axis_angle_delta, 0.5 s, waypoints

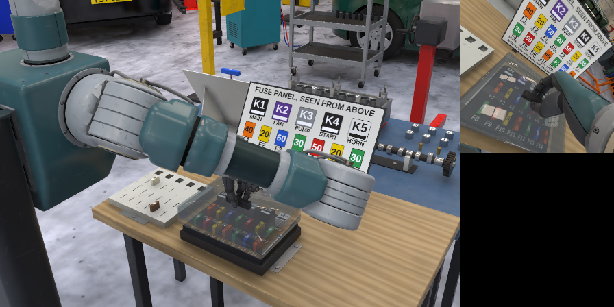R 419 -98 968, 0 1 -100, 100 0 0, 11, tips 15 35 124, 23 60 125, 6 60 125, -10 42 56, -22 42 51. Base. Camera -364 -674 1610, 70 53 -47, 59 -81 -4

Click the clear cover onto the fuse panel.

position: 0.0 -0.2 -0.6; rotation: 0.73 0.14 0.67 0.8; gripper: 0.0; thumb: 0.1 2.1 -0.8; index: -0.2 -1.1 -0.4; middle: 0.0 -1.0 -0.5; ring: 0.0 0.0 0.0; little: 0.0 0.0 -0.1
base: 0.0 0.0 0.0
